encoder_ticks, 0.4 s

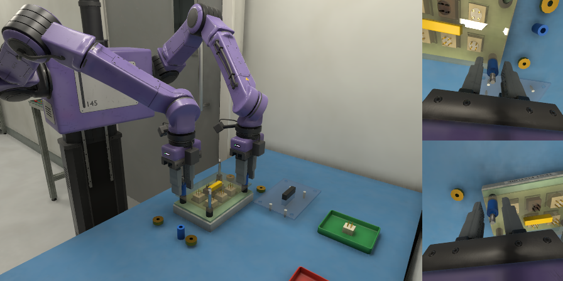R joints 119 0 47 83 -31 -68 69, 501 17 80, 0 0 -100, -15 99 0, 33. L joints 130 2 12 84 1 -56 40, 569 185 79, 0 0 -100, -16 99 0, 33. Torso joints 690. Base. Camera 1048 -372 457, -70 62 -35, 66 75 1
3405,2048,2586,2997,1699,1275,2838,33,3532,2071,2182,3005,2059,1410,2498,33,690,0,0,2048

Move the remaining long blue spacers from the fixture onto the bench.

3404,2047,2586,2995,1699,1275,2837,12,3531,2072,2183,3006,2056,1412,2493,11,690,0,0,2048
